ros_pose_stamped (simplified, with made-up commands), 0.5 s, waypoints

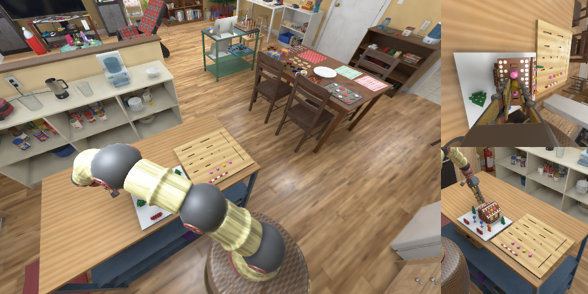R 622 244 1009, -4 -57 -82, -5 -82 57, 19. Base. Camera 42 153 1849, 50 -37 -78, -58 -81 1
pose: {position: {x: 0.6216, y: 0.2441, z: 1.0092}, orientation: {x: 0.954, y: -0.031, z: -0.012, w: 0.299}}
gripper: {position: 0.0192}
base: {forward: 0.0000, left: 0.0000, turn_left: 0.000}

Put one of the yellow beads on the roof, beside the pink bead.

pose: {position: {x: 0.6226, y: 0.2407, z: 1.0058}, orientation: {x: 0.954, y: -0.031, z: -0.012, w: 0.299}}
gripper: {position: 0.0000}
base: {forward: -0.0001, left: -0.0002, turn_left: 0.000}
